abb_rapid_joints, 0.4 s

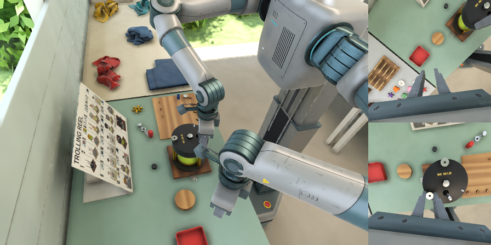R joints 91 -7 -109 103 -94 71 125, 417 157 176, 0 0 -100, -26 -96 0, 23. L joints 109 76 -117 124 89 -81 8, 453 431 265, 0 0 -100, -63 -77 0, 31. Torso joints 864. Base. Camera 626 639 874, -18 -65 -74, -97 23 3
T_ROB_R: MoveAbsJ [90.6,-6.8,-109.1,102.6,-93.8,70.8,125.3], vmax, fine, tool0;
T_ROB_R: g_MoveTo 22.6;
T_ROB_L: MoveAbsJ [109.0,76.1,-116.8,124.2,88.8,-80.6,7.8], vmax, fine, tool0;
T_ROB_L: g_MoveTo 30.8;
Set_torso [863.8];
Set_base [0.0,0.0,0.0];

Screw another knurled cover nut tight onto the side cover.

T_ROB_R: MoveAbsJ [91.3,-7.1,-109.7,102.6,-93.3,70.5,110.8], vmax, fine, tool0;
T_ROB_R: g_MoveTo 37.6;
T_ROB_L: MoveAbsJ [109.0,76.1,-116.8,124.2,88.9,-80.7,7.8], vmax, fine, tool0;
